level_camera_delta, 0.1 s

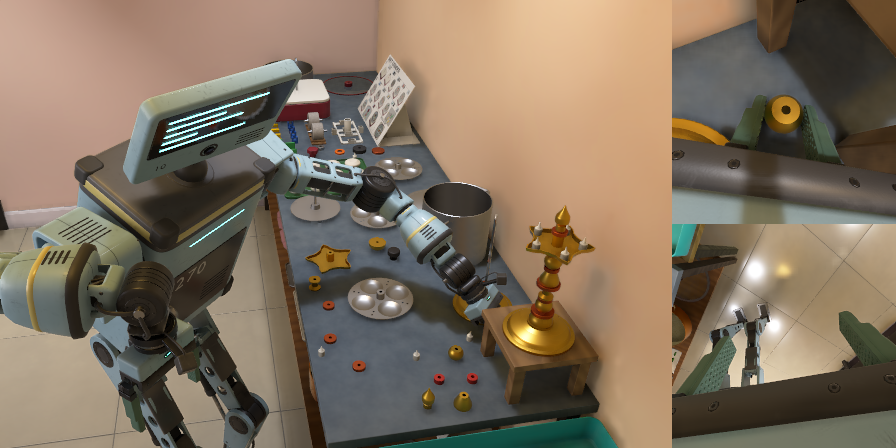R -266 786 725, 0 100 0, -54 0 -84, 110. L 441 1152 1279, 62 68 -38, -54 2 -84, 38. Base. Camera 1169, 0 54 84, 100 0 0

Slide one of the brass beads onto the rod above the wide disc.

R500500500 L500500500500500500490 B500500500
